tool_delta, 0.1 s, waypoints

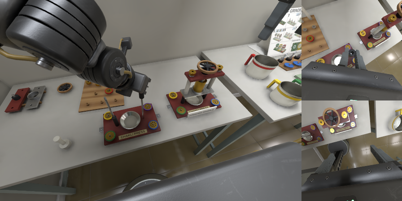R 339 126 327, 0 100 0, 97 0 24, 110. L -36 298 307, 27 79 55, 90 0 -44, 19. Base. Camera 536, 0 78 63, 100 0 0

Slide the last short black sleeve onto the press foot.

R500500500 L460499551500499500492 B500500500
